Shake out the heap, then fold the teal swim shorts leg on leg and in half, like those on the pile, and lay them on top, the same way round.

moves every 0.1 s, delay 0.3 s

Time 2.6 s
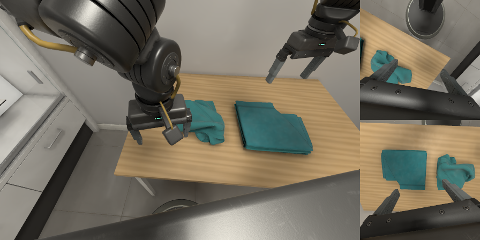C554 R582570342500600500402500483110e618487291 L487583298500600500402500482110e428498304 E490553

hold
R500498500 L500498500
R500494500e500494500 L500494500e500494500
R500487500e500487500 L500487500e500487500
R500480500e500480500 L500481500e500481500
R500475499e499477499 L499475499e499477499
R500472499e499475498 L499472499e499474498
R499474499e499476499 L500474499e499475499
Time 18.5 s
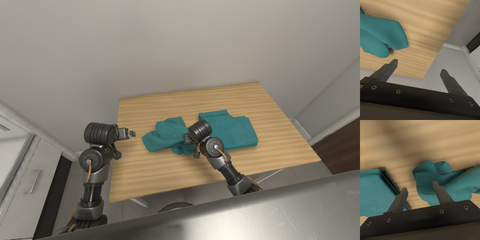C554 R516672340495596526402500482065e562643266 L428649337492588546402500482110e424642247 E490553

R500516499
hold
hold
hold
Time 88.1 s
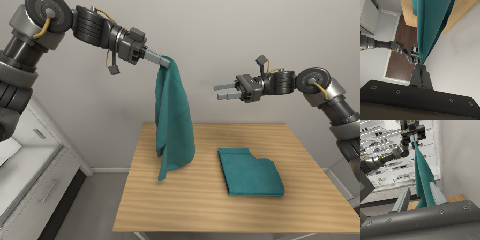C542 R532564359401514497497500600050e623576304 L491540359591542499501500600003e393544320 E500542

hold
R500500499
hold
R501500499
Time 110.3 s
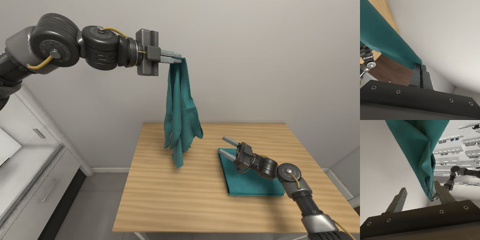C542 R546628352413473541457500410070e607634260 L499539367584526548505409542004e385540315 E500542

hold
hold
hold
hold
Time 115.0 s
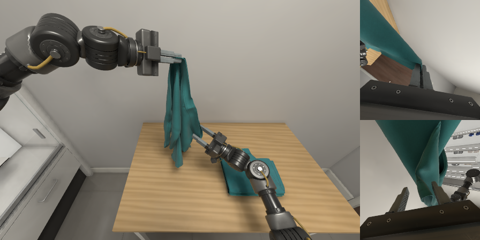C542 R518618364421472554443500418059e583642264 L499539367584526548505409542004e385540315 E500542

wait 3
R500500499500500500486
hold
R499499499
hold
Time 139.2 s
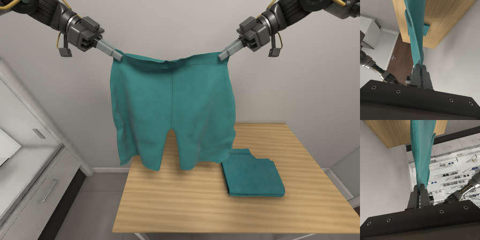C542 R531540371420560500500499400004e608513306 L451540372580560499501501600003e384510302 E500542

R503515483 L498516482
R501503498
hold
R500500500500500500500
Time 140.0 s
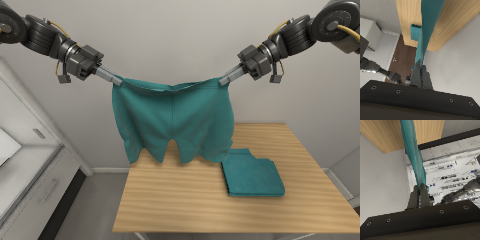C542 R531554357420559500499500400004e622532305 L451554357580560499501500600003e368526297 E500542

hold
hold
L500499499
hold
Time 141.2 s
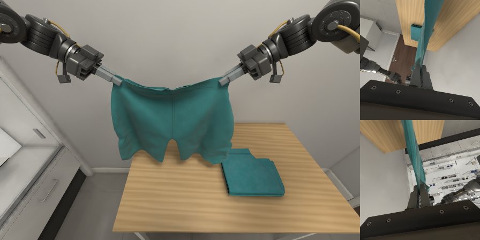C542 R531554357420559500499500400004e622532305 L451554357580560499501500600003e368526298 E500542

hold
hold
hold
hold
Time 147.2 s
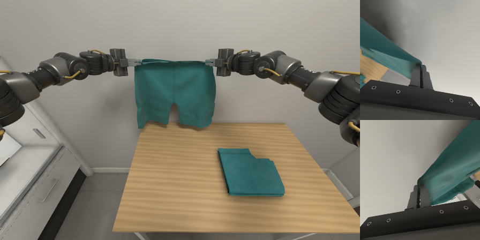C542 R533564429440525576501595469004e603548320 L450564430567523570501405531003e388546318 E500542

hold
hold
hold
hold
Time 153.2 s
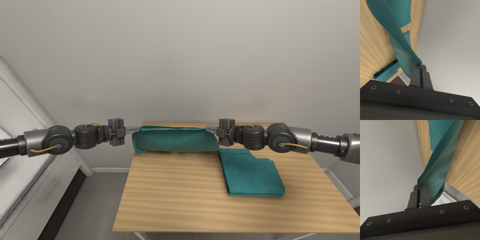C542 R532622371441546566499582443004e630573299 L449622371567543561500418557003e358567292 E500542

R501526469495500500500e504512490 L499526469495500500500
R501526470496501500500e504513490 L499526470495499500500
R501527470496501500500 L499527470495499500500
R501527471496501499500 L500527471495499501500
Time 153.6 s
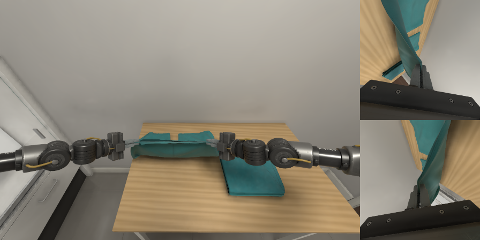C542 R532634358441550563499578437004e632578295 L449633358567546558501422562003e356572287 E500542

R501526471495501499500 L499526471495499501500e498508493
R501526471495501499500 L499526471496499501500
R501526471495501500500 L499526472496499501500
R501527472496501500500 L500527471496499501500
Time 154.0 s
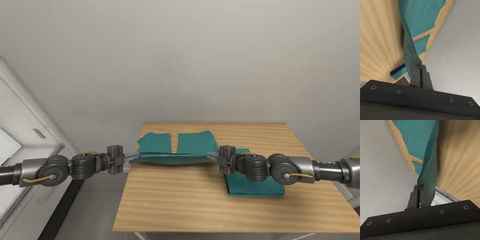C542 R532643348441553561499575433004e633584291 L449643348567550555500426567003e355576283 E500542

R501527472496501499500 L500526471495500500500
R501527471496500499500 L499527471495499500500
R501526471496500499500 L499527472495499501500
R501526472496501499500e498515490 L499527471496499501500
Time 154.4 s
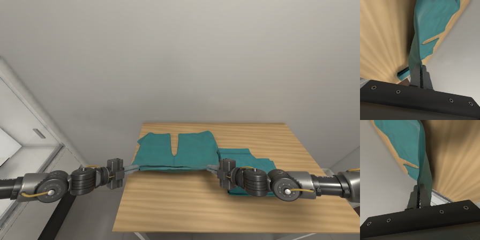C542 R532654336442558558499570429004e633591287 L449654336565554553500430571003e354581281 E500542

R501525473496501499500 L499524473496499501500
R500517482497501500500 L499517481
R500507492
R501501499
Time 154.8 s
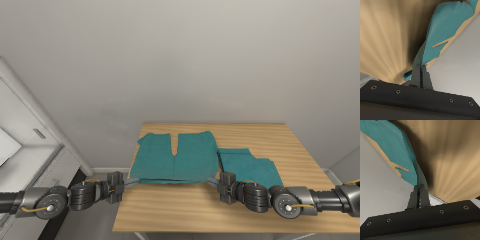C542 R532665325443562555499566425004e633597282 L449665325565558550500434575003e355586277 E500542

R501500500
hold
hold
R500506492499500499500 L500506491499500500500e501502501
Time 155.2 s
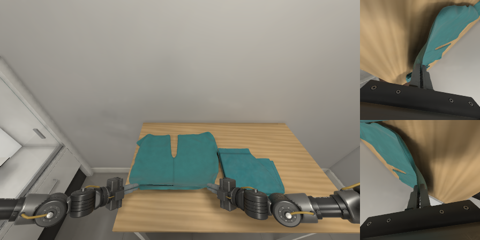C542 R532668322443562554499565424004e632600280 L449668322564558550500435576003e355589276 E500542

R500514484498500499500 L500514484498500500500
R500519478497499500500 L500519478497500500500
R500519478497499500500 L500519478497500500500
R499518478497499500500 L500518478497500500500
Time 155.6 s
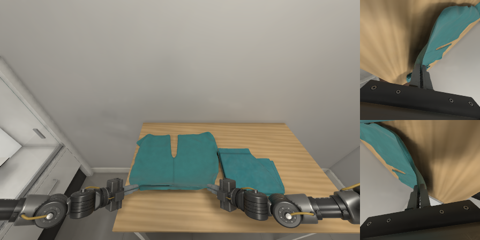C542 R532669320444563553499564423004e632600280 L449669320564559549500436577003e355589276 E500542

R499518479497500500500 L500518479497500500500
R500515482497501499500 L500515481497500500500
R500512483 L500512482497500501500
R500510483498501499500 L500510484497499501500
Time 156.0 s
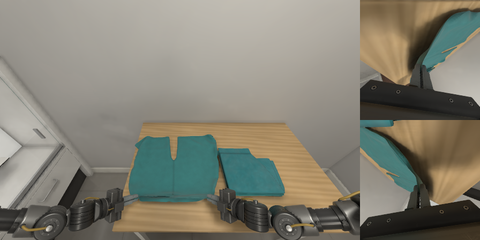C542 R532677312443565550500561421004e631605276 L449677312565561546500439579003e356593274 E500542

R500510483497500499500 L500510483497499501500
R501510483497501499500e497505496 L500510484498499501500
R500509484497501499500 L500509484498500501500
R500510484 L500509484497499501500
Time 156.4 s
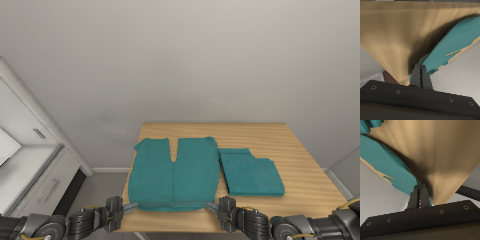C542 R531681306444567549500559419004e630609272 L449681306564563544500442581003e357596272 E500542

R500509485498500499500 L499509484497499501500
R501506490 L500506490
R501502495499501499500
L500501499500500501500
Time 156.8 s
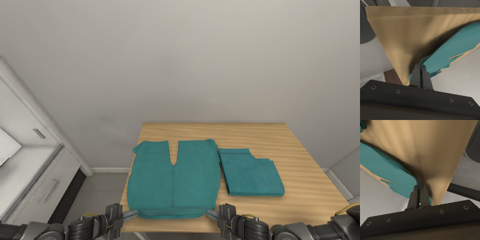C542 R531685299445570546500555417004e629612271 L449685300563565543500445583003e357599270 E500542

L499500500
hold
hold
hold
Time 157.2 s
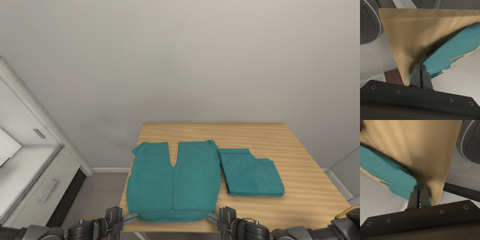C542 R532687297446571546500554416004e629613269 L449687297562566542501446584003e358600269 E500542

hold
R500500500500500500505 L500500500500500500506
hold
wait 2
L500500500500500500497
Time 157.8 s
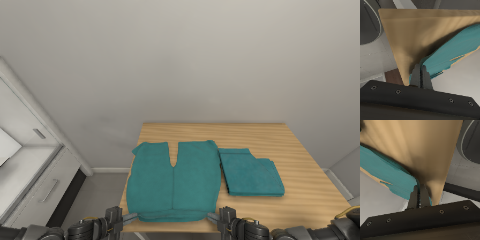C542 R531687297446571546500554416005e629613269 L449687297562566542501446584003e358600269 E500542

hold
L500500500500500500505
hold
hold
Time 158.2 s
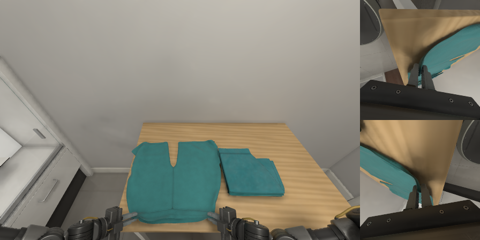C542 R532687297446571546500554416008e629613269 L449687297562566542501446584004e358600269 E500542

hold
R500500500500500500509 L500500500500500500509
hold
hold
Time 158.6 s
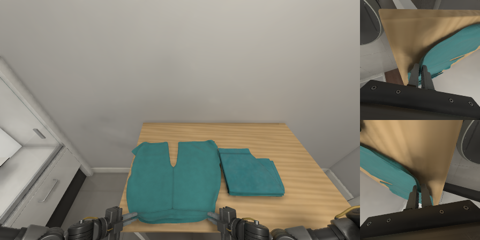C542 R532687297446571546500554416008e629613269 L449687297562566542501446584008e358600269 E500542

hold
R500500500500500500509 L500500500500500500509
hold
R501499500 L499500500
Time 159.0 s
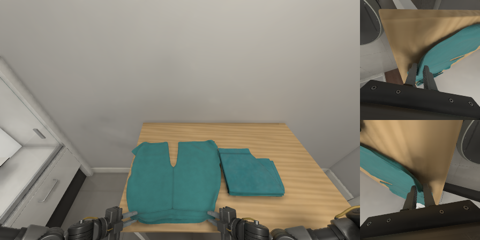C542 R531687297446571546500554416017e629613269 L449687297562566542501446584017e358600269 E500542

R508498498 L492498498e496494499
R517496496 L483496496e491488495
R522495495 L478495495
R523495495 L477495494
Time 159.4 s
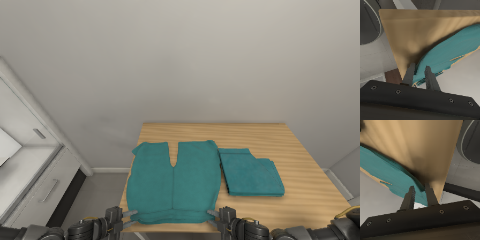C542 R531687297446571546500554416026e629613269 L449687297562566542501446584026e358600269 E500542

R523495495 L477495495
R523494496500500500503 L476493496500500500503
R521486504 L477486504
R518477513500500500504 L478477513500500500504
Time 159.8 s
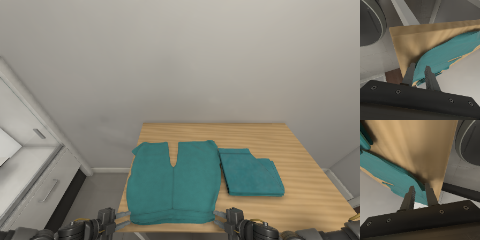C542 R538686295446571546500554416026e634608266 L442686296562566542501446584026e354595266 E500542

R517470520 L478471520
R515471521500500500504 L479470521
R510473522499500499500e509473510 L483473526499500500500
R504477523498501498504e504478516 L489477531499499501500
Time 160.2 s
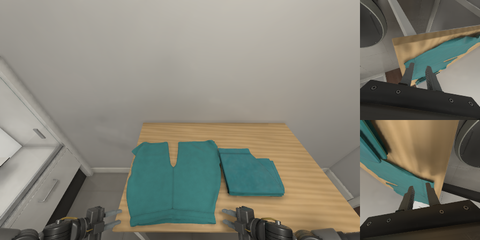C542 R547680296446571546500554416030e641600264 L432680297562566542501446584030e348587262 E500542

R500480526498502498500e500482519 L493480535498499502503
R499481527498502498503 L493481536498499502504
R499481526498501497500 L493481536498499502500
R499481525498501497504 L493481534498499502500
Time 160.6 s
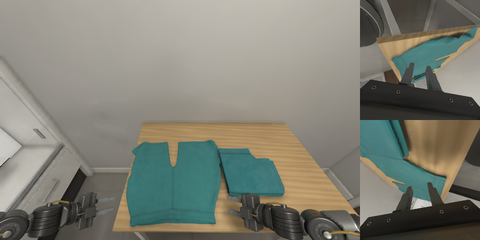C542 R551669305447572546500554416038e645589267 L425669307561567542500446584030e344576260 E500542

R499480525498501497500 L493480534498499502500e502488514
R499481524498502498500 L494481533498499501500e502488514
R500487517 L496487523
L498494511
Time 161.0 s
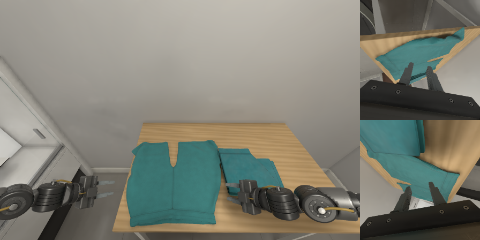C542 R551663314450574545500552414045e644583274 L423663319559569541501448586034e344572263 E500542

R500499501500500499500 L500499501500500501500
hold
hold
L500500500
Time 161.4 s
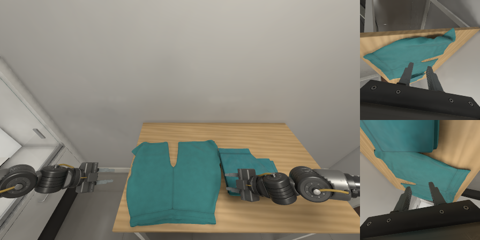C542 R551657322453576544499550413045e643578279 L421657330558571540500450587034e345569266 E500542

hold
hold
R499500499 L500500500
hold
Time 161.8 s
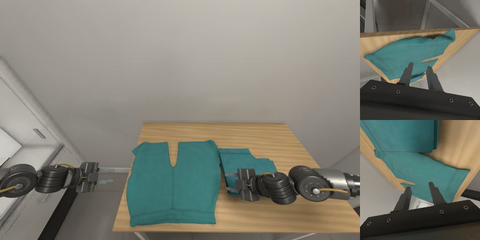C542 R551657322454577544500550413045e643578280 L421657330557571541501450587034e345569267 E500542

L500500501
hold
hold
hold
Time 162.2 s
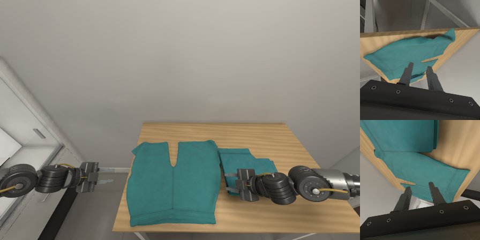C542 R551657322454577544500550413045e643578280 L421657330557571541501450587034e345569267 E500542

E500507
E500526
E500550
E500564
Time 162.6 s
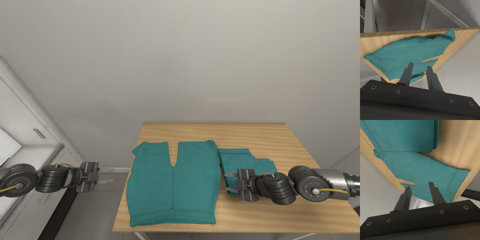C542 R551657322454577544500550413045e643578280 L421657330557571541501450587034e345569267 E500542

E500556
hold
hold
hold
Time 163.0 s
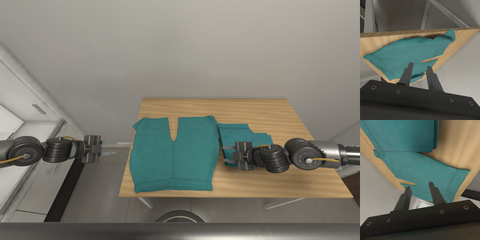C551 R551654324454577544500550413045e643575282 L421654332557571541501450587034e345565269 E500551

hold
hold
hold
hold
B503500505
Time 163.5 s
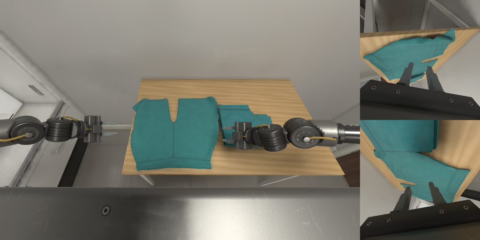C558 R551651325454577544500550413045e643573284 L421651334557571541501450587034e345563271 E500558

B512500518
L499501500 B524501537
R498502504 B534502552
L497503503 B539502560
B538502557
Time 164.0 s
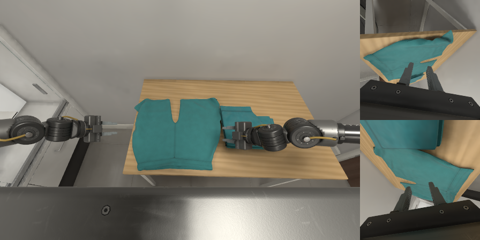C558 R551651326453576545500550414045e643573282 L421651335557571541501450586034e345564274 E500558

B532501549
B523501535
B510500516
R502498497 L502498498
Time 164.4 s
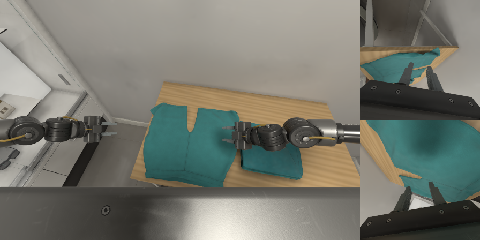C559 R551652325454577544500549413045e644573278 L421652333557571540501450587034e346563270 E500558

hold
hold
hold
L500501502
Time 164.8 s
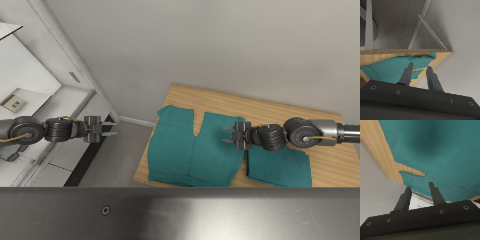C558 R551651326454577544500550413045e643573284 L421651334557571541501450587034e345563271 E500558

hold
R501500499
hold
hold
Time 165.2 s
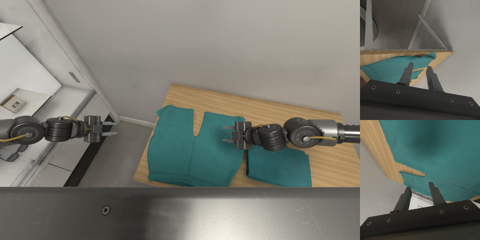C558 R551651325454577544500550413045e643573284 L421652334557571541501450587034e345563271 E500558

hold
L509502510501503506500
L519503519501506511500
L526503525502507515500
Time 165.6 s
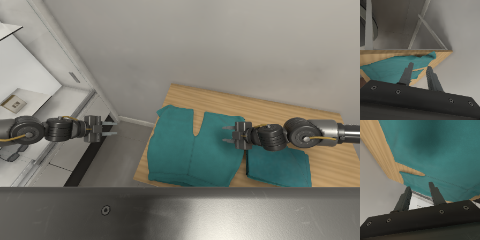C558 R551651326454577544500550413045e643573284 L421651334557571541501450587034e345563271 E500558

L526503526502507516500
L526503525502507516500
L525503525502507515500
L524503524502507515500
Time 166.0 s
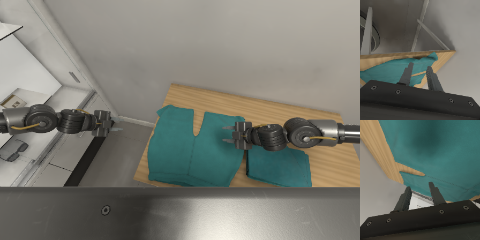C558 R551651326454577544500550413045e643573284 L428653341549578538514449585034e350564281 E500558

L525503525502507515500e540492548
L526503525501507516500e543491547
L525503525501507516500e547491544
L525503525502507516500
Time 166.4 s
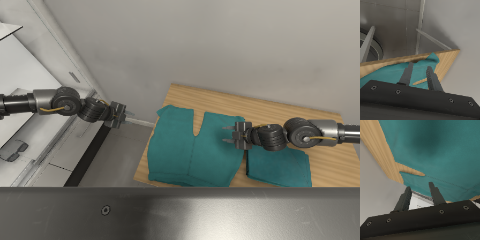C558 R551651326454577544500550413045e643573284 L438654351536586536533452581034e362564299 E500558

L525503525502508515500
L525504524502507515500
L525504524501507515500
L522508519500507513500
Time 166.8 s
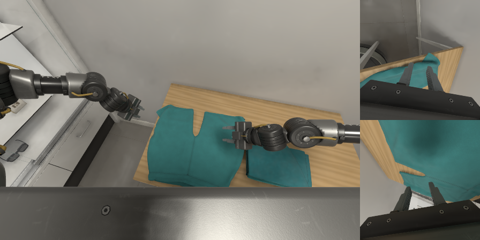C558 R551652326454577544500550413045e642573284 L448655360521591536550459576034e379561316 E500558

L518513515497507511500
L515518512496507510500
L515518512496507510500
L515518512496507510500
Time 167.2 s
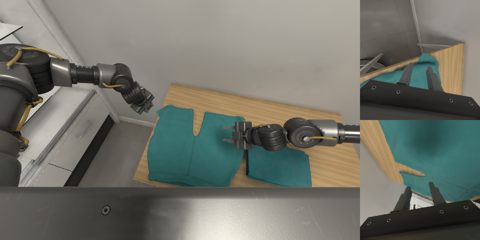C558 R551651326454577544500550413045e643573284 L456657368509593535563467571034e400560327 E500558

L516517511495507509500
L516518511495507509500
L516517512495507509500
L516517512496507510500
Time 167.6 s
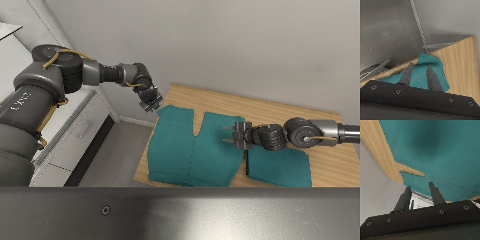C558 R551651326454577544500550413045e643573284 L463664373499596529573481566034e417563331 E500558

L515515511496507509500
L510510507498505506500
L504504503
hold
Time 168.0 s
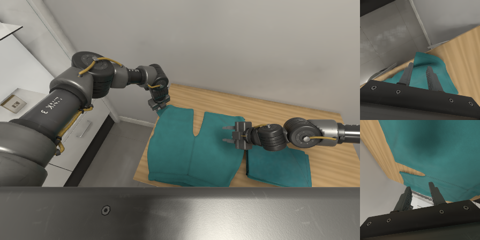C558 R551651326454577544500550413045e643573284 L470672378488597522581497558034e436569331 E500558

hold
hold
L497505505498500499500
L495510509497500498500
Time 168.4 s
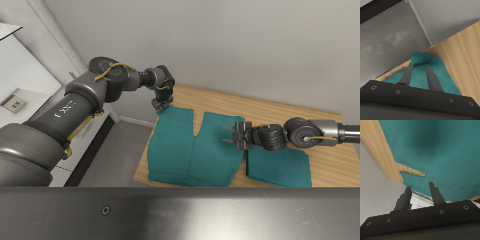C558 R551651326454577544500550413045e643573284 L471674380485597522583500555034e445572330 E500558

L492514512496500497500
L492515511496500497500
L494514507
L499514502499500499500
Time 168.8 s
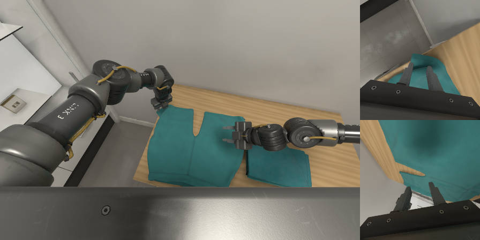C558 R551652326454577544500550413045e642573284 L470677382487597519583500555034e447574329 E500558

L501514500
L501513499
L501508500
hold
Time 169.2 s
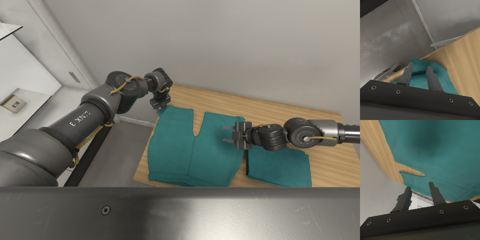C558 R551651326454577544500550413045e643573284 L468682384489598515583500555034e453581326 E500558

hold
hold
hold
L500501499
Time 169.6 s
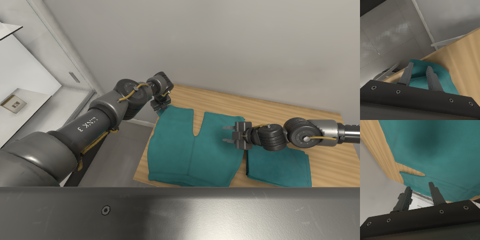C558 R551651326454577544500550413045e643573284 L468685384489598516583500555034e457585323 E500558

L500503499
L500504499
L500504499
L500503500
L500504499
L501504500
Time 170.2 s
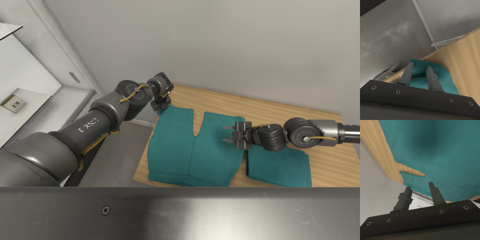C558 R551651326454577544500550413045e643573284 L469686384489598516583500555034e458586322 E500558

L501504500
L501503500
L500503499
L500505499e497499502
